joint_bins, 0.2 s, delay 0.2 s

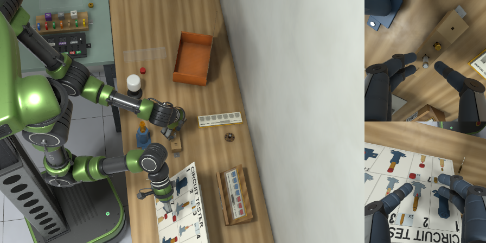R joints 30 -11 132 145 99 50, 321 -432 1097, 0 0 -100, 5 100 0, 42, tips 0 -30 145, 12 29 147, -12 29 146. L joints -46 25 61 -36 -68 -110, 515 -149 936, -1 -2 -100, 97 25 -2, 29, tips 0 24 145, 12 -22 147, -12 -22 147. Torso joints 808. Camera 96 -885 2705, 24 38 -89, 89 -46 4

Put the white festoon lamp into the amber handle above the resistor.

128 128 128 128 128 128 84 128 128 128 128 128 128 128 128 128 128 128 128 128 128 128 58 128 128 128 128 128 128 128 128 128 128
